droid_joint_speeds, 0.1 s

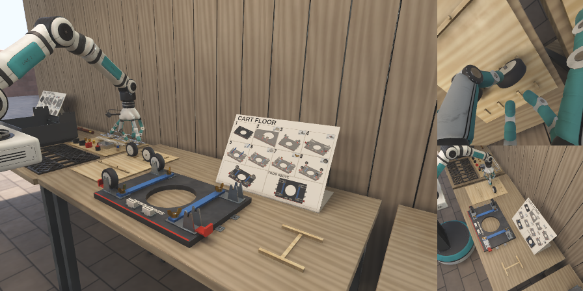R joints -15 47 79 0 54 15, 673 162 114, 0 -1 -100, 100 0 0, 44, tips 0 -29 147, 112 -36 129, 18 24 146, -17 24 146, -108 -35 133. Torso joints 693. Base. Camera -150 -1007 464, 77 57 -28, 60 -80 1

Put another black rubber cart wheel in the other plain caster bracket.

[0.03, 0.10, 0.10, 0.07, -0.25, -0.07, 0.72, 0.000, 0.000, 0.000, 0.000, 0.000, 0.000, 0.000, 0.000, 0.000, 0.000, 0.000, 0.000, 0.000, 0.000, 0.000, -0.001, 0.000, 0.000, 0.00]
